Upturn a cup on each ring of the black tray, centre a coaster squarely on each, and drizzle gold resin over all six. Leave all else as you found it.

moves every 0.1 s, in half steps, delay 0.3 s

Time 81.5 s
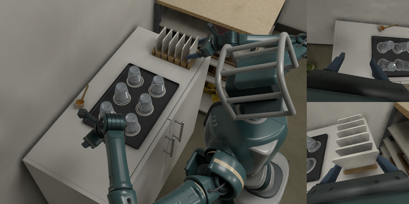C553 R552780542432564536547500588100e663745513 L453756406461587531563500578076e491716316

R481420481469522491500
R461442463469524491500
R440470448469524491500
R426490438470524490500
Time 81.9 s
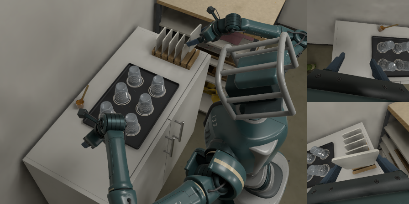C553 R551761541439572533556510582100e657744520 L453756406461587531563500578076e491716316

R421498434469524491500
R420502432469524491500e379464533
R418502428469524491500e382462522
R418500428469522491500
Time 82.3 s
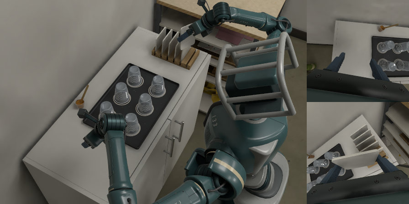C553 R540753531449583525570523567100e636737533 L453756406461587531563500578076e491716316

R420500427469524491500
R418502428469524491500
R419502430470524493500
R418500428468524494500
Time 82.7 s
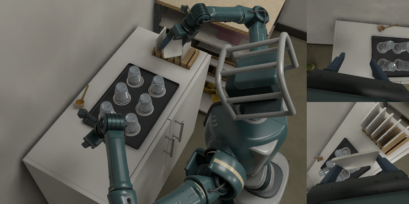C553 R523753517459590512582531548100e611730538 L453756406461587531563500578076e491716316

R421498429468522494500e409484474
R421500429469522491500
R418500428469524491500
R418502428469524491500
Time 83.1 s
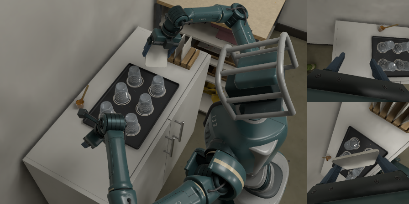C553 R506753502466594498591533525100e588726536 L453756406461587531563500578076e491716316

R419500430470524493500
R420498427467524492500
R421500429469524491500
R420500432470524493500
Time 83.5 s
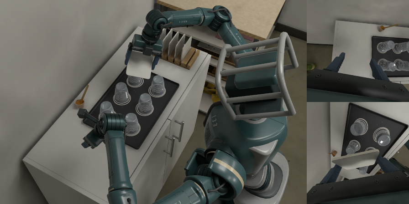C553 R489754487471594481595530502100e570725528 L453756406461587531563500578076e491716316

R423502433470524493500
R435508444470524493500
R451520455469524491500
R470542474467524492500
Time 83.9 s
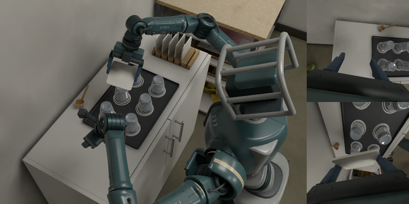C553 R472753472473590465596521479100e554726518 L453756406461587531563500578076e491716316

R486560490470522493500
R497568499478516495500
R502560499489508497500
R502544499
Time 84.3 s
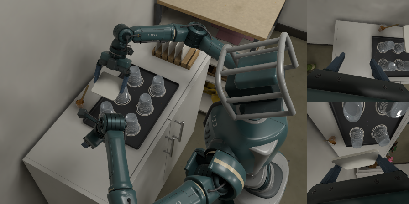C553 R461758462471582450591507459100e547732511 L453756406461587531563500578076e491716316

R500524500
R500508500
R500502500500500500500
hold
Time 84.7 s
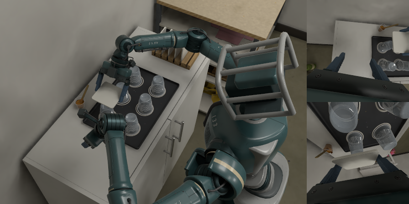C553 R461770461469577444588500452100e549741515 L453756406461587531563500578076e491716316

hold
R497504495
R494508490
R489518479
R485524472
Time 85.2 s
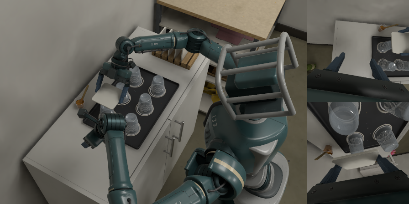C553 R461771462469577444588500452100e549742515 L453756406461587531563500578076e491716316

R488528477
R493528488
R498522497
R499514498500500500510
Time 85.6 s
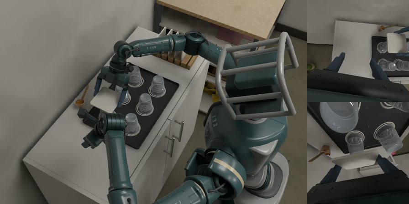C553 R459774458469577444588500452100e547743512 L453756406461587531563500578076e491716316

R500504500500500500505
hold
hold
R500498500
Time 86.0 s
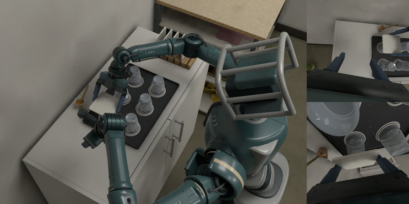C553 R458779456469576444588500452101e546745511 L453756406461587531563500578076e491716316

R500490500
R500476500
R500448500
R501426502503498501500
R507422507514490503500
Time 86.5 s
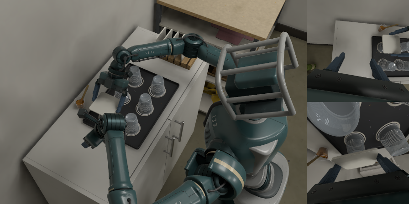C553 R458778456469576444588500452105e546745511 L453756406461587531563500578076e491716316

R515434517523482507504
R534458536529478508500
R552484553530478507500
R563498567531476509500
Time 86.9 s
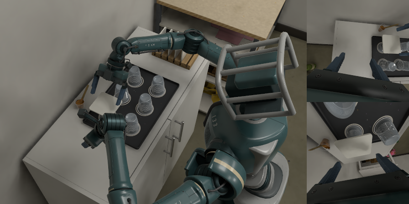C553 R459765457470578446589503454105e545737510 L453756406461587531563500578076e491716316

R568500571531476509500
R569500573531476509500
R570500572531476509500
R569500573531476509500
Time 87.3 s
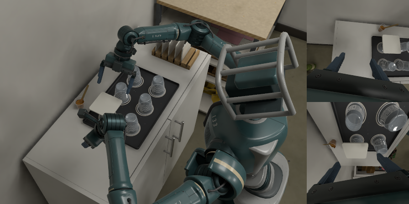C553 R468760466472587459594517471109e551731516 L453756406461587531563500578076e491716316

R569500573531476509500
R570500572533476508500
R569500570530476507500
R569500573530476507500
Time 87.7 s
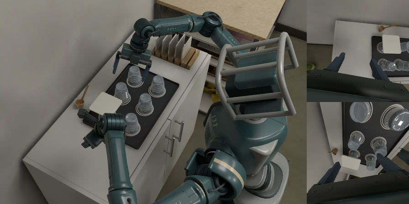C553 R482760482471592475596528493109e564728526 L453756406461587531563500578076e491716316

R569500573531476509500
R568498571531478509500
R570498572531478509500e592500519
R570498572531476509500
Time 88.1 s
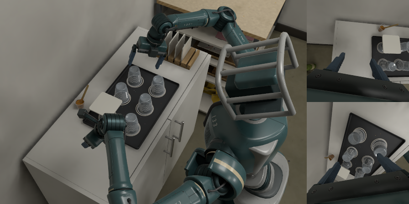C553 R497760497468594492593533517109e580728534 L453756406461587531563500578076e491716316

R570500572531476509500
R568500571530476507500
R568500571530476507500
R568500571531478509500
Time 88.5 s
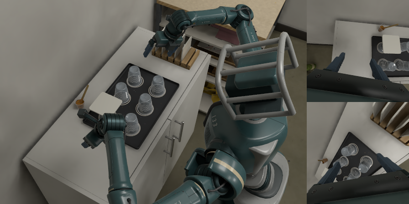C553 R512760512461592507585533540109e600729538 L453756406461587531563500578076e491716316

R569500570531478509500
R569498570531476509500
R567500569531476509500
R561500564533476508500
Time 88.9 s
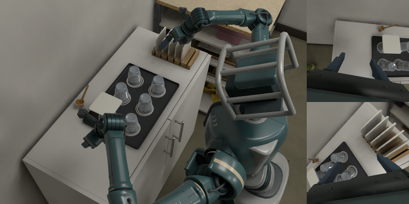C553 R526760527453586520575527561109e621734537 L453756406461587531563500578076e491716316

R550502551533476508500
R532512532531476509500
R515522517529478508500
R504528507520484506500e532512476
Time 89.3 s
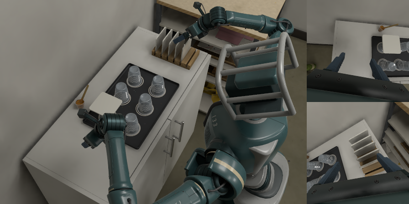C553 R540760541443576531561515577109e643740529 L453756406461587531563500578076e491716316

R501528502512490504500e518510487 Le503494498
R500518500506496501500
R500508500
hold
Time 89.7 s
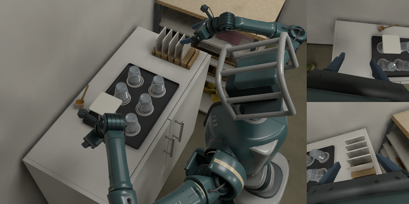C553 R544763546433566535548502588109e654742522 L453756406461587531563500578076e491717316

hold
hold
R500508500
R500520500
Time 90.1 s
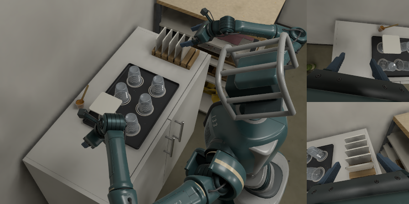C553 R544766546432564536547500588109e655743521 L453756406461587531563500578076e492716316

R501542502
R501562502
R502574499
R502570499
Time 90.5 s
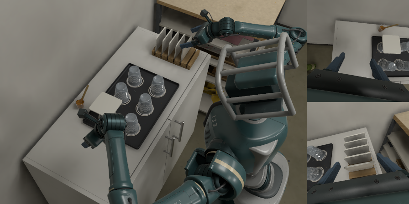C553 R544769546432564536547500588109e656743521 L453756406461587531563500578076e492716316

R502552499
R500530500
R500514500
hold
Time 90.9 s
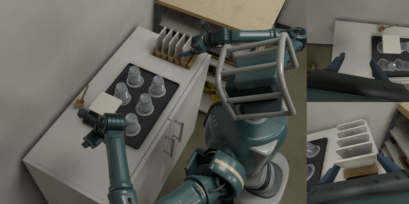C553 R544783546432565535547500588109e656742520 L453756406461587531563500578076e492716316

hold
R500498500500500500460
R500498500500500500460
R500500500500500500460
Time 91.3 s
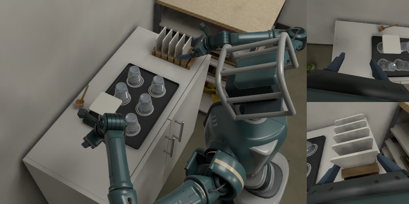C553 R544786546432564535547500588109e656742520 L453756406461587531563500578076e492716316

R500500500500500500490
R500498500500500500490
R500490500500500500490
R500476500
R500448500
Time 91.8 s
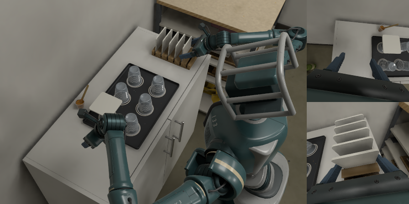C553 R544786546432564535547500588100e656742520 L453756406461587531563500578076e492716316

R498424501497502499500e498510501
R498410501488510496500
R499406498477518493500
R494412487471522492500
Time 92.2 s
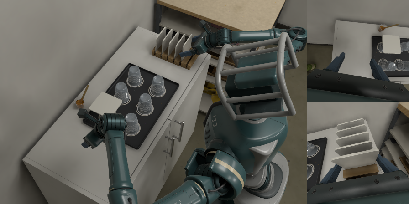C553 R544780546432564536547500588100e656742520 L453756406461587531563500578076e492716316

R487418475469522491500
R473442456469524491500
R460470435469524491500
R450490420470524490500
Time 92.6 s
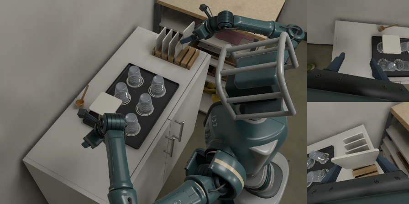C553 R544761545439572533556510582100e650742525 L453756406461587531563500578076e492716316

R445498412469524491500
R445502412469524491500e402464523
R446502409469524491500
R446500409469524491500
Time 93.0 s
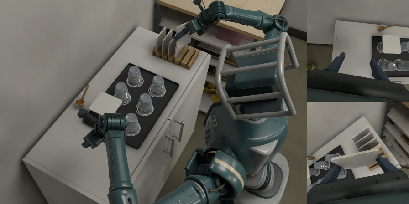C553 R538753535448581526569522569100e633736534 L453756406461587531563500578076e492716316

R446500409467524492500
R444500410467524492500
R447500411469524491500
R446500409469524491500
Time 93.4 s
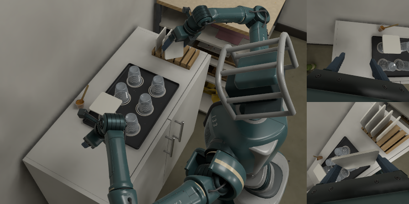C553 R525754514459590513582531548100e612729538 L453756406461587531563500578076e492716316

R445500407469524491500e417480481
R444500410467522492500
R444500410467524492500
R447500411469524491500
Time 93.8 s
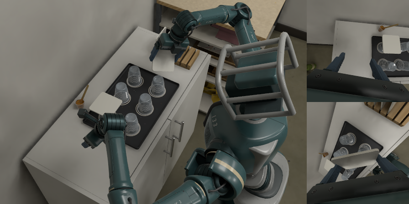C553 R514754495466594498591533525100e592725536 L453756406461587531563500578076e492716316

R446500409469524491500
R446500409470524493500
R444500410468524494500
R448502412467524492500
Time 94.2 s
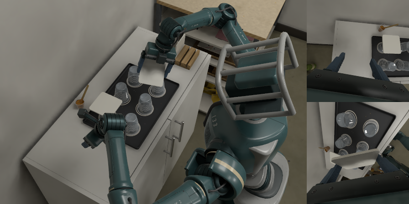C553 R503754476471594481595530501100e575723531 L453756406461587531563500578076e492716316

R454506422467522492500
R465520444469522491500
R478538464469524491500
R491558485469524491500
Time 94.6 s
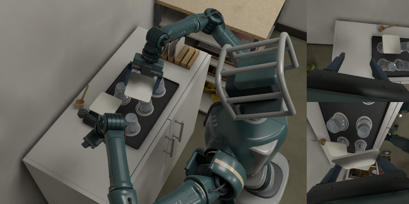C553 R491754456472589465595521479100e562724523 L453756406461587531563500578076e492716316

R498568497470522493500
R500562500478516495500
R500546500489510497500
R502526499
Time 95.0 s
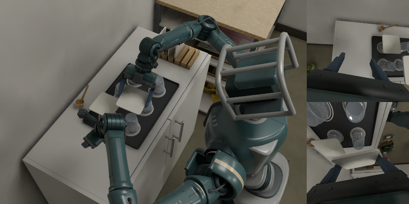C553 R486761448471582450591508460100e559732523 L453756406461587531563500578076e492716316

hold
R500502500
hold
hold
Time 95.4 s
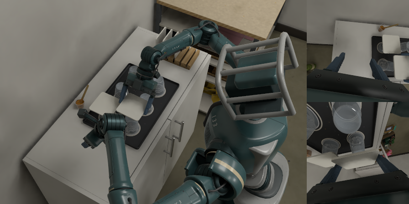C553 R486771448469577444587500452100e562740525 L453756406461587531563500578076e492716316

hold
R499502494499500498500
R496508486
R491518475
R488524470
R491528475
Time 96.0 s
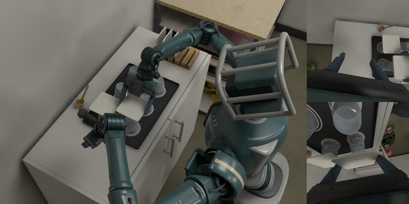C553 R486771447469577444588500452100e561740525 L453756406461587531563500578076e492716316

R494528487
R499520494
R499512498500500500510
R500504500500500500505
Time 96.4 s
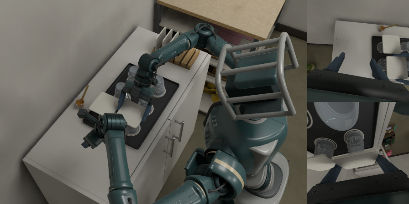C553 R484776442469577444588500452100e557742522 L453756406461587531563500578076e492716316

hold
hold
hold
R500490500
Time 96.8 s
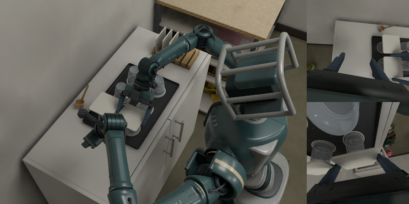C553 R484779441469577444588500452105e557743522 L453756406461587531563500578076e492716316

R500476500
R500448500
R501426502503498501500
R505424508512490504500
R510436520523482507504
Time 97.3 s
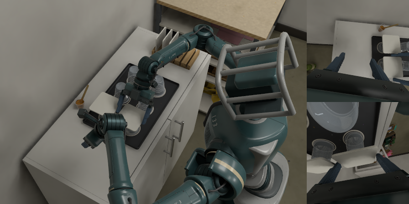C553 R484777441469577444588500452105e557742522 L453756406461587531563500578076e492716316

R521460541529478508500
R532484563531476509500
R540498579531476509500e544478529
R541502585531476509500e550480530
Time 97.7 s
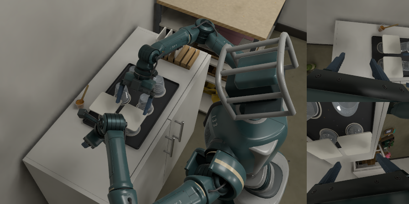C553 R485762443471580448590506458109e556733521 L453756406461587531563500578076e492716316

R542500587531476509500
R543500589531476509500
R543500589531476509500
R544502586533476508500
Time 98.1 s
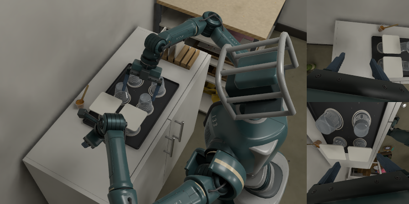C553 R492760458472589463595520477109e564728526 L453756406461587531563500578076e492715316

R543500584533478508500
R543500589531478509500
R542500587531476509500
R542500587531476509500
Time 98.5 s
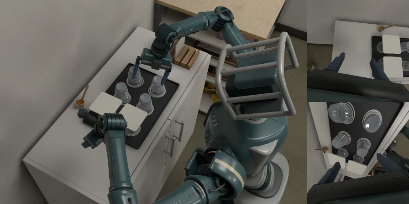C553 R501760477471593479595530499109e576727532 L453756406461587531563500578076e492716316

R541500585531476509500
R542500587531476509500
R541500585531478509500
R542500587531478509500e582512503
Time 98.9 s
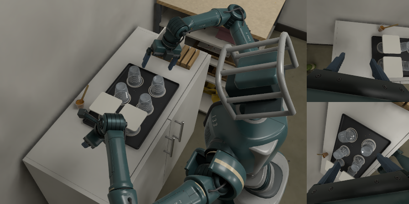C553 R509760493467594494592534520109e590728536 L453756406461587531563500578076e492716316

R544500586531476509500e583512498
R543500584531476509500
R542500587533476508500
R543500589533478508500
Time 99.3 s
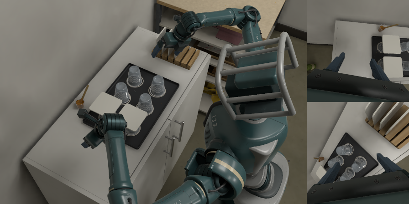C553 R519760514459591511583532546109e607731538 L453756406461587531563500578076e492716316

R542500587531476509500
R543500584531476509500
R537500576531476509500
R529502562531476509500
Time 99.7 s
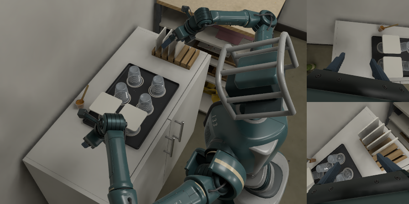C553 R528760532450584524572524566109e625735536 L453756406461587531563500578076e492715316

R518510541531476509500
R511520521531478509500
R503526505520484506500
R500526500511492503500
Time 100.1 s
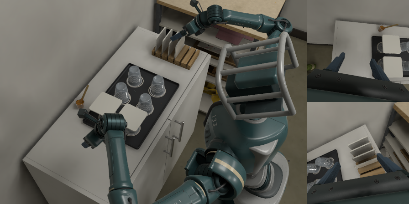C553 R535760547440573532557512581109e641739530 L453756406461587531563500578076e492715316

R498518501506496501500
hold
R500502500
hold
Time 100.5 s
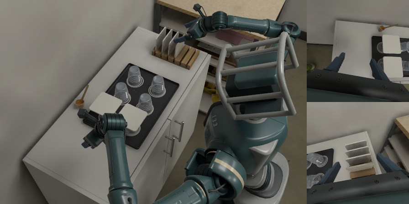C553 R537764550433565535547501588109e648740526 L453756406461587531563500578076e492715316

hold
R499508498
R496520498500502500500
R497544499
R500564500
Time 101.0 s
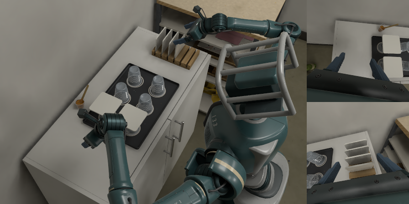C553 R537766550432564536546500589109e648740526 L453756406461587531563500578076e492715316

R502572499e503506498
R502568499e500506500
R500552500e498506501 Le499502498
R500532500
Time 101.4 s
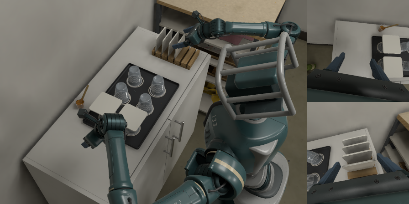C553 R536774550433565536547500588109e648740526 L453756406461587531563500578076e492715316

hold
hold
R500500500
R500500500500500500460
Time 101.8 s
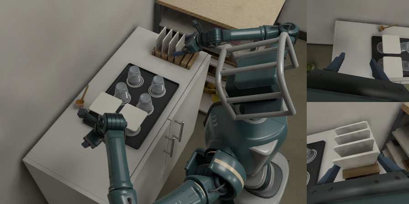C553 R536785550432564536547500588109e648741526 L453755406461587531563500578076e491716316

R500500500500500500460
R500500500500500500460
R500500500500500500490
R500494500500500500490
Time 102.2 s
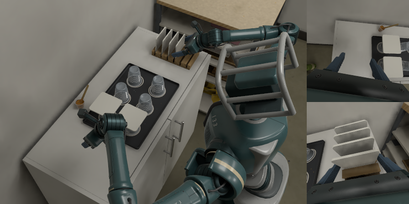C553 R536786550433565536547500588105e648741526 L453756406461587531563500578076e491716316

R500484500500500500490
R500462500
R500436500
R498416501492506498500
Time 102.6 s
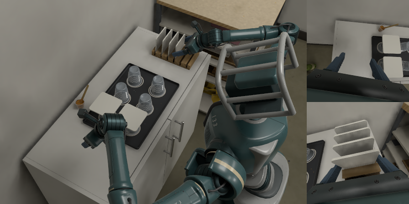C553 R536786550433565536547500588100e648741526 L453756406461587531563500578076e491716316

R498406501481514495500
R497406495474520492500
R493412488470522490500
R479432478469524491500
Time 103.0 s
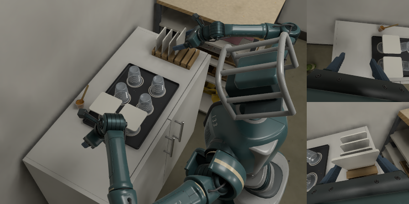C553 R536774550433565536549501587100e648741526 L453756406461587531563500578076e491716316

R463458464469524491500
R452482452469524491500
R446494447469524491500
R445500445469522491500e418470516
